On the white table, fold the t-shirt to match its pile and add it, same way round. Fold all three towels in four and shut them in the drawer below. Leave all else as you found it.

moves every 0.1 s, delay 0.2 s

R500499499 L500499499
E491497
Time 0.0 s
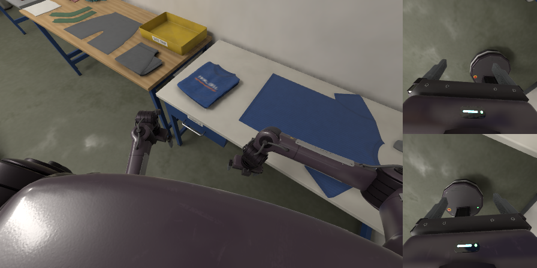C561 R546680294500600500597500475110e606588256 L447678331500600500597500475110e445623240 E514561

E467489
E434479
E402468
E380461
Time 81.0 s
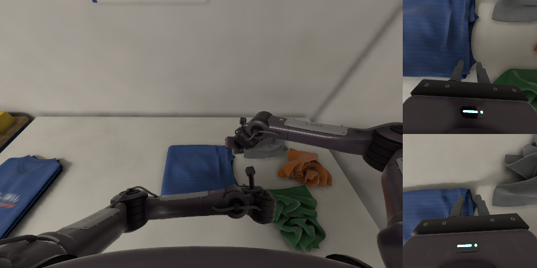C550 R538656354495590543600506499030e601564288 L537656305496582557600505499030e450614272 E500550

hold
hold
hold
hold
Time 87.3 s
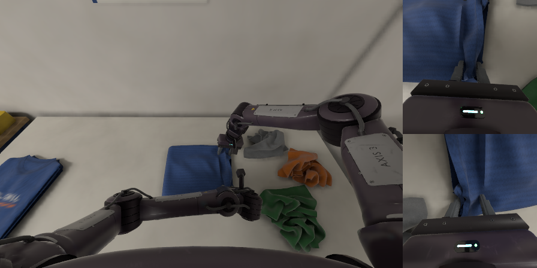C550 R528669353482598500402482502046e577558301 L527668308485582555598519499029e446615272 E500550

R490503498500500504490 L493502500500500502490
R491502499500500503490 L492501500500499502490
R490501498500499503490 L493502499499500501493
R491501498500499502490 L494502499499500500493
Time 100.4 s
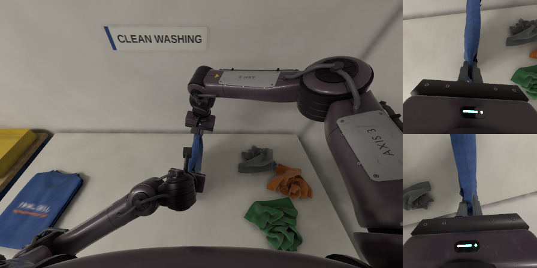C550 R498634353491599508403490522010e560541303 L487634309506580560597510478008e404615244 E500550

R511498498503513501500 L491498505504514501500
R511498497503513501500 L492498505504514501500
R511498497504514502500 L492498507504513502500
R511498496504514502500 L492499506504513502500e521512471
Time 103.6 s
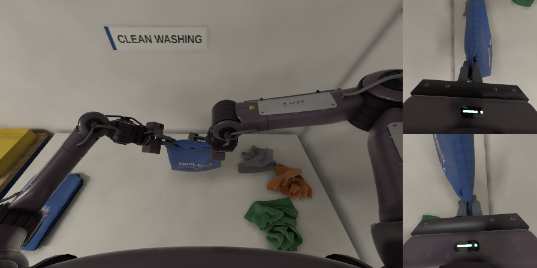C550 R515631337501587550512450586009e583544299 L471631342556575536488550414008e392599259 E500550

hold
hold
hold
hold
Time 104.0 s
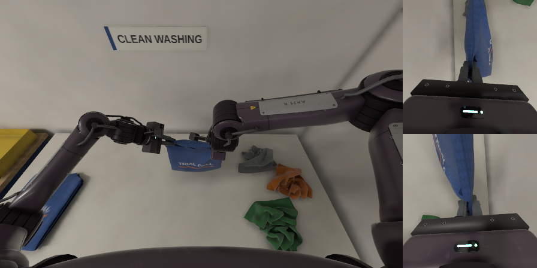C550 R515631337501587550512451586009e583544298 L471631342556575536487550414008e392599259 E500550

hold
hold
hold
hold
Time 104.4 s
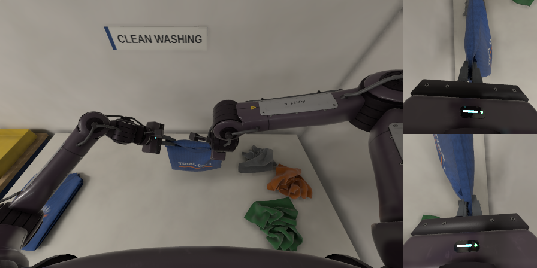C550 R515631337501587550512451586009e583544298 L471631342556575536487550414008e392599259 E500550

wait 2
R501492498e496489500 L501492498
R501484498e496480498 L501484498e497491509
R501481499e498482497 L500481498e492484511
R502483498e498484497 L500484498e492483510
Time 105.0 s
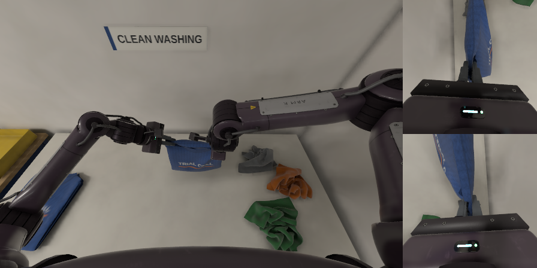C550 R515629337501587550512450586009e582539298 L471628342556575536488550415008e391597260 E500550

R502490499 L500490499500500500500e496490506
R501496499 L501496499
L501499499
hold
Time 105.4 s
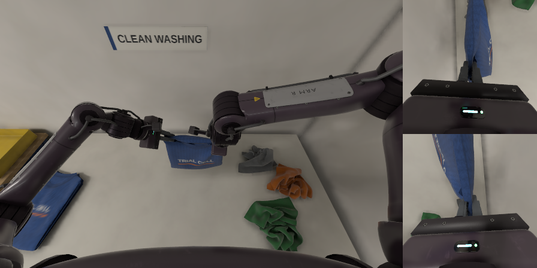C550 R515623337501587550512451586009e582535297 L471623342556575536488550414008e389593262 E500550

hold
hold
L501499498
L502498498
hold
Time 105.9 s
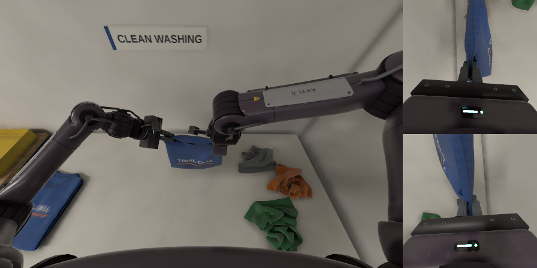C550 R515623337501587550512451586009e582535297 L471623342556575536488550414008e388593262 E500550

hold
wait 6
B500501500
B498504500
B496508500
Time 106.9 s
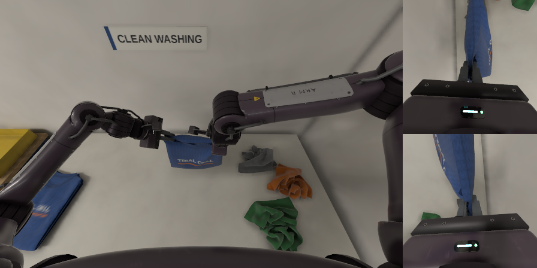C550 R515623337501587550512451586009e582535297 L471623342556575536488550414008e389593262 E500550

B495512500
B493517500
B491521500
B489525499
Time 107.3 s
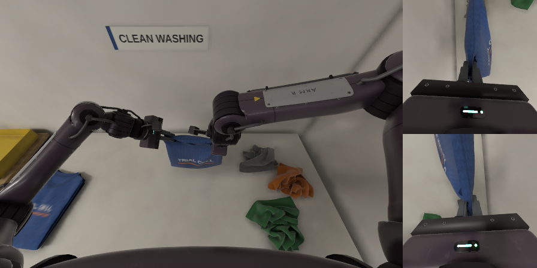C550 R515623337501587550512451586009e580535296 L471623342556575536488550414008e386593262 E500550

B488529499
B486532500
B485535500
B483539500
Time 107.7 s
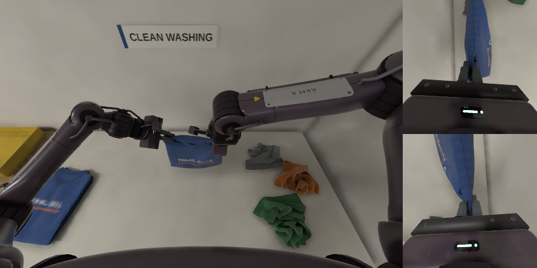C550 R515623337501587550512451586009e580535296 L471623342556575536488550414008e386593261 E500550

B482543499
B480546499
B479548500
B478551500
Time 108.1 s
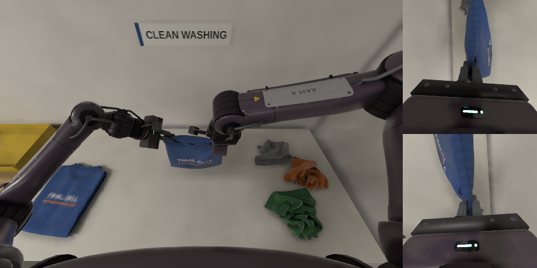C550 R515623337501587550512451586009e582535297 L471623342556575536488550414008e388593262 E500550

B477553499
B476555499
B475557500
B475559500
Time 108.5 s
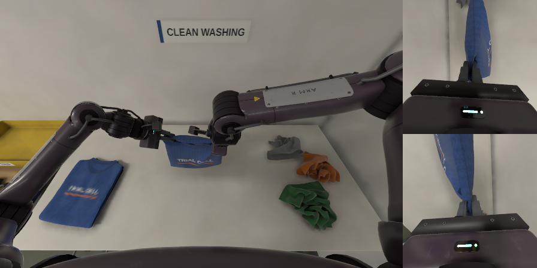C550 R515623337501587550512451586009e579535295 L471623342556575536488550414008e385593261 E500550

B474561499
B474562499
B473562499
B473562500
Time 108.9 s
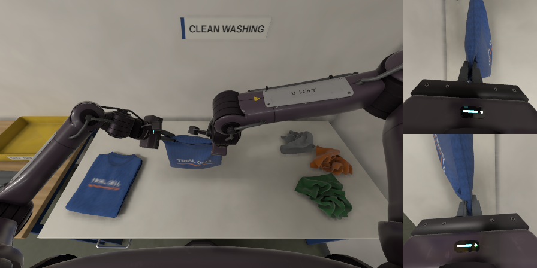C550 R515623337501587550512451586009e578535295 L471623342556575536488550414008e385593261 E500550

B473563500
B473563499
B473562499
B473562499
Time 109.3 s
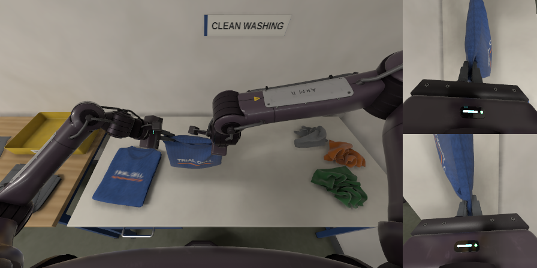C550 R515623337501587550512451586009e579535295 L471623342556575536488550414008e385593261 E500550

B474561499
B475559499
B475558500
B475557500
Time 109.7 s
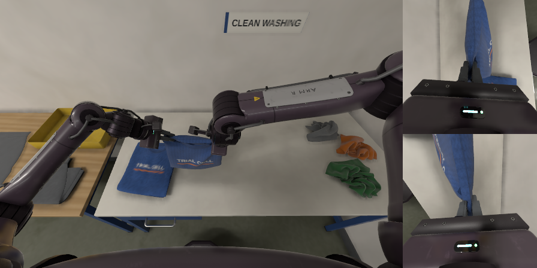C550 R515623337501587550512450586009e579535296 L471623342556575536488550414008e386593261 E500550

B476555499
B478552499
B479549500
B480546500
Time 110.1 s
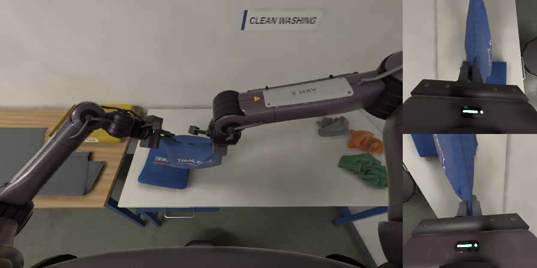C550 R515623337501587550512451586009e580535296 L471623342556575536488550414008e386593262 E500550

B481544499
B483541499
B484537500
B485534500
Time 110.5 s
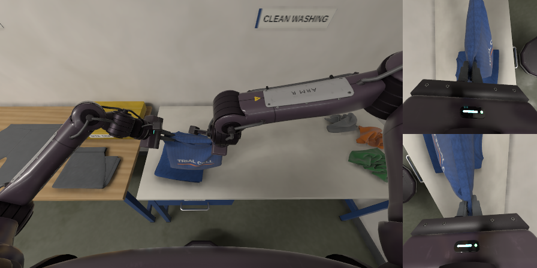C550 R515623337501587550512451586009e581535296 L471623343556575536488550414008e387593262 E500550

B487530500
B489526500
B490522500
B492519499
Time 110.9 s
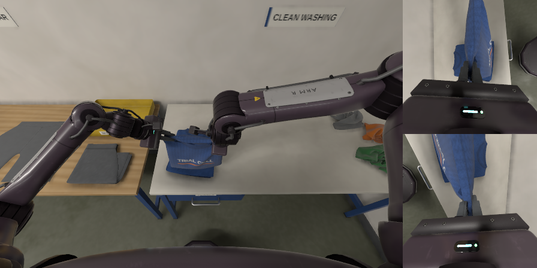C550 R516623337501587550512450586009e582535297 L471623343556575536488550414008e388593262 E500550

B494515499
B496510500
B497505500
hold
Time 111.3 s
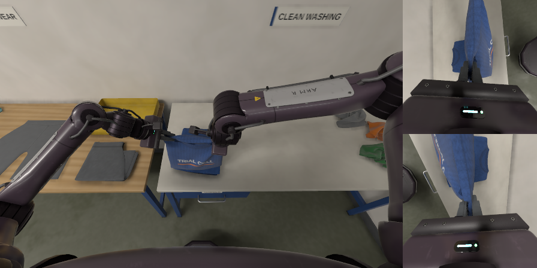C550 R516623337501587550512451586009e583535297 L471623343556575536488550414008e389593263 E500550

hold
hold
hold
hold
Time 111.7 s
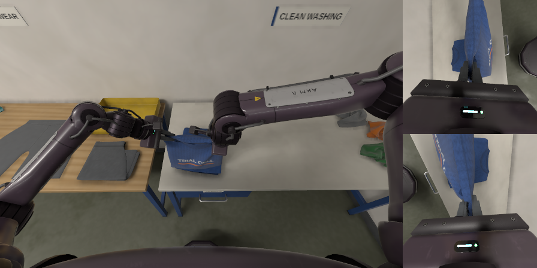C550 R515623337501587550512451586009e582535297 L471623342556575536488550414008e389593263 E500550

hold
hold
hold
hold
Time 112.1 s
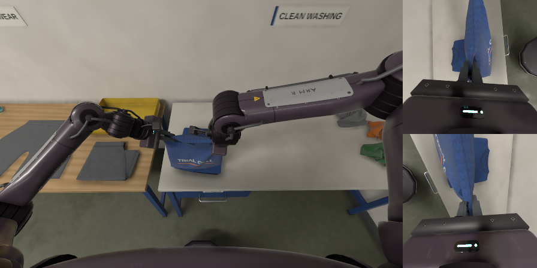C550 R515623337501587550512451586009e582535297 L471623342556575536488550414008e389593262 E500550

hold
hold
R500504496500502500500 L501504499500502500500
R500509493500504500500 L501509499500504500500
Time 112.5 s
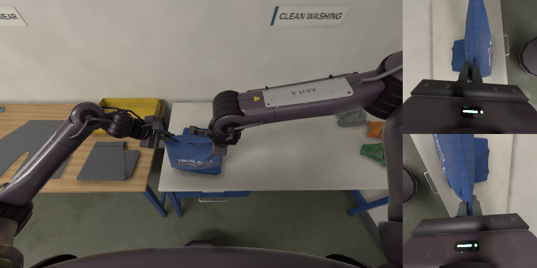C550 R515623337501587550512451586009e582535297 L471623342556575536488550414008e389593262 E500550

R500511493500505500500e491502504 L501511500500505500500
R500510493500505500500e489500504 L501510500501505500500
R500510493501505500500e488500504 L501510500501505501500
R501511492501505500500e489499503 L502510499500505501500
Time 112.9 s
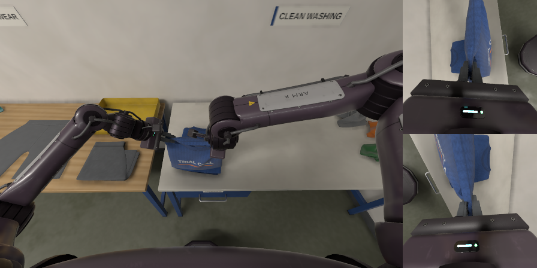C550 R515627335504587549517451585009e578536299 L471627343558575532483550415008e389594262 E500550

R501510493500505500500e490501503 L502510499500505500500
R500510494500504500500 L501510500500504500500
R501512499499503500500 L501511503499502500500
R502513503497501500500 L501512505498501500500
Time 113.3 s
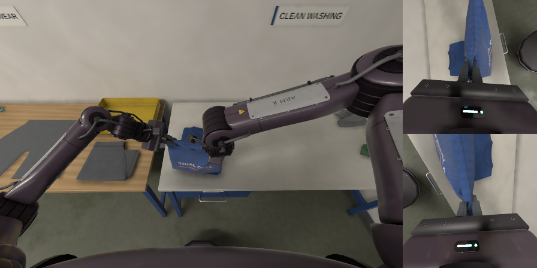C550 R514632332507587549522451584009e573536300 L472632343560575528477550417008e391594263 E500550

R501513506496500500500 L501513506497501501500
R501513507497500501500 L501513507497500501500
R502514512497499501500e505514501 L502514510497499501500
R504515516496498500500 L502515512496498501500
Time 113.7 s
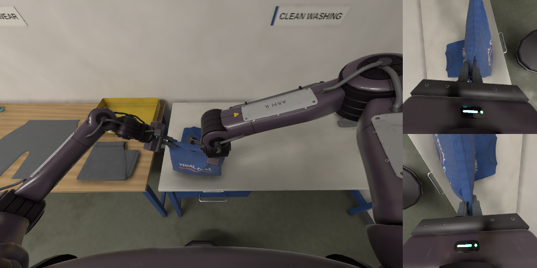C550 R514638334508589545523454586009e573540301 L472637346560576524476547415008e394596266 E500550

R504516518496498500500 L502516514496497501500
R503516519497498501500 L502516514496497500500
R503516518497497501500 L502515514496497500500
R504516518496497501500 L502515514497497501500
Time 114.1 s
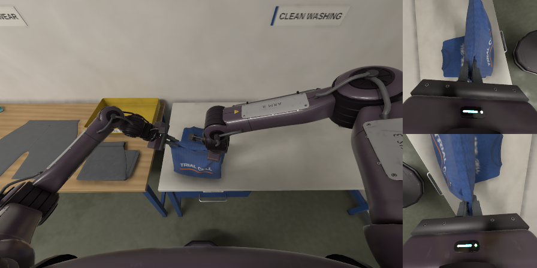C550 R515645342507591540521460589009e574546301 L472645352559578522478541411008e399597272 E500550

R504515518496497501500 L502515514497497501500
R504515518496497500500 L502515514496498501500
R503515519496498500500 L502516515496498501500
R503515517497498501500 L502515514496497501500
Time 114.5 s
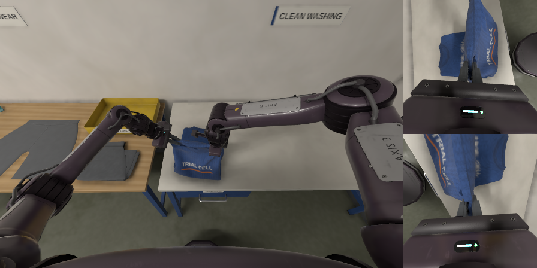C550 R516653351504594535517465592009e573550302 L473652359558579520482536408008e406596278 E500550

R502508510 L501508507
hold
R501498497500500500500
hold
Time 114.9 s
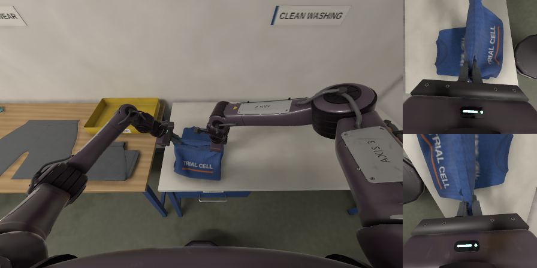C550 R517658357502595531515469594009e571553301 L473658364557580517484531406008e410595281 E500550

hold
hold
hold
hold
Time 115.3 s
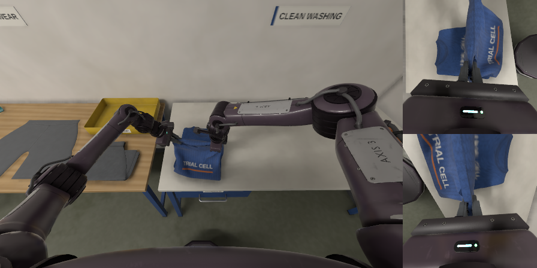C550 R517658357502595531515469594009e571553302 L473658364557580518484532406008e410595282 E500550

hold
hold
hold
R500499497 L500499497 B501500500
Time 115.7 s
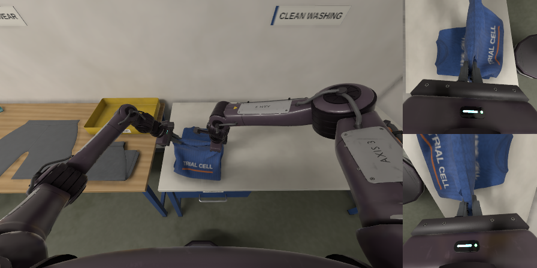C550 R517658357502595531515469594009e571553302 L473658364557580518484532406008e410595281 E500550

R500499496 L500499496 B503499500
R500500495 L500499495 B504499500
R501500495 L501499495 B505499500
R501499493 L500499493 B506499500
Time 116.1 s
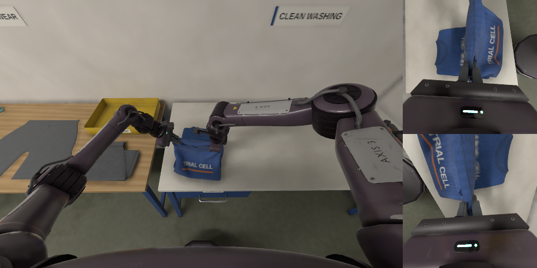C550 R517658356502595531515469594009e571553303 L473657363557580518484532406008e409596281 E500550

R500499492 L499499491 B507499501
R500499491e497498501 L499499490e500501500 B508499501
R499499489 L499499490e498502496 B509498500
R499499488 L499499489 B510498500
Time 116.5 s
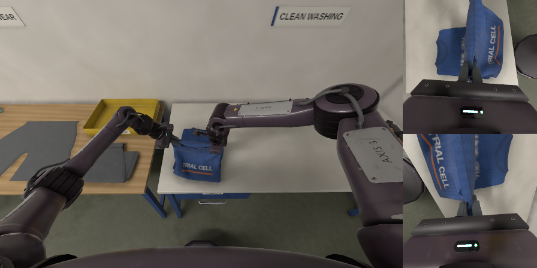C550 R517658353502595531515469594009e572552303 L473658360557581518484531406008e407597279 E500550

R500500488 L499500488 B510498500
R499499488 L499499487 B511498500
R499499486 L499499486 B512498500
R499499485 L498499486 B513498501
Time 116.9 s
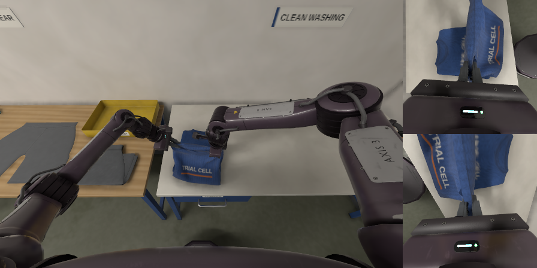C550 R516658349502595531515469594009e573552302 L472658356557580518485532406008e404599275 E500550

R499500485 L498500485 B514498501
R499500484 L498499484 B515497501
R499500484 L499499484 B515497500
R499500484 L499499484 B515497500
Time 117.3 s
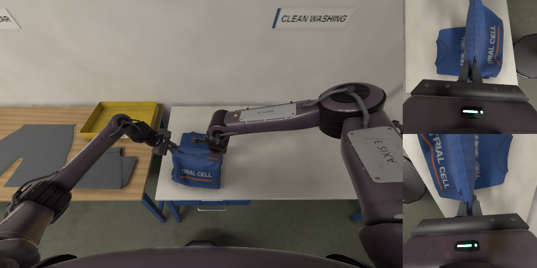C550 R515658342502595531515469594009e574552302 L471658349557580518485532406008e401600270 E500550

R499499483 L499499483 B515497500
R498499482e497498501 L498499482 B516497501
R498499482 L498499482 B517497501
R498499483 L497499483 B516497501
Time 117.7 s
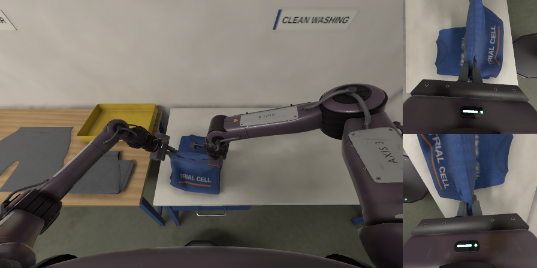C550 R514658336502595531515469594009e574552303 L470658343557581518485532406008e396600265 E500550

R498499483 L498499483 B516498500
R499500482 L499499482 B517498500
R499500482 L499499482 B517497500
R498500482 L498500482 B516496501
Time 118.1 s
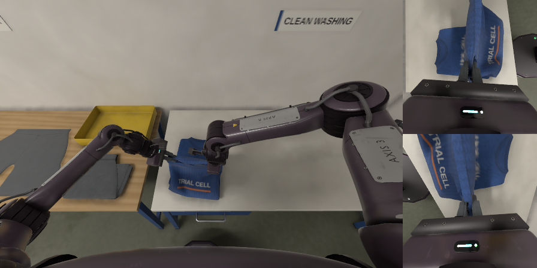C550 R513657329502595531515469594009e574552303 L469657336557580518484532406008e392600259 E500550

R499499482 L498500482 B516497501
R499499483 L498499483500501500500 B516497501
R498499484 L498499484 B515497500
R498500484 L498500484 B515497500
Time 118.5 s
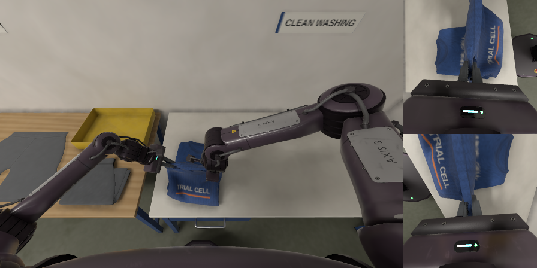C550 R512657322502595531515469594009e573553303 L468657329557580518484532406008e389599254 E500550

R499499484e495498501 L499499484 B515498500
R499499485500501500500 L499499485 B514498501
R499500485 L498500486 B513498501
R499500485 L498500486 B513498501
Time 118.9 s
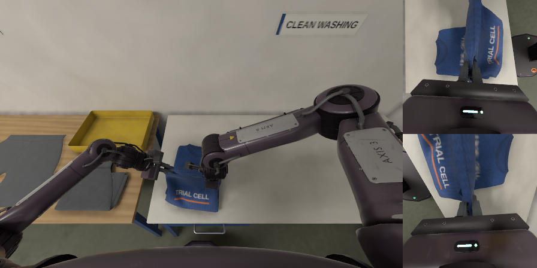C550 R510658315502595531515469594009e571554303 L467658322557580517484532407008e386597249 E500550

R499499487 L499498487 B512498500
R500500488 L500499488 B511498500
R500499489 L500499489 B510498500
R500499490 L499499489 B509498500
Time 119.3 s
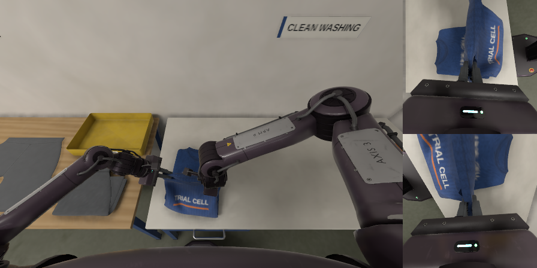C550 R510659310503595531516469594009e570555303 L466658317557580517484532407008e383595245 E500550

R499499490 L499499490 B508498500
R500499491 L500499491 B507499501
R500499493 L500499493 B506499501
R500500494 L500499494 B505499500
